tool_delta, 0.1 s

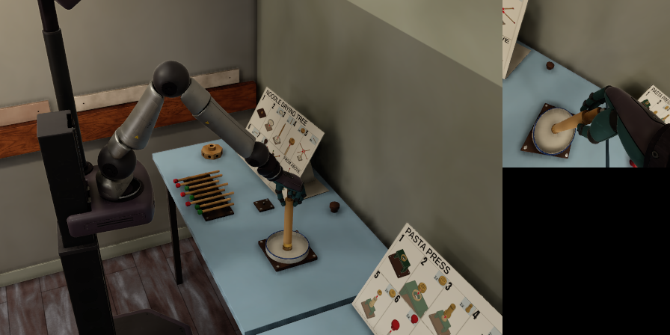R 119 1138 1519, 0 100 0, 98 0 21, 21, tips 15 28 124, 23 64 125, 6 63 125, -10 41 57, -22 41 51. Base. Camera 2115, 0 55 83, 100 0 0

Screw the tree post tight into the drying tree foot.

R501500500500499531485t502521494i499491497m500489496r500502499l500501500 B500500500
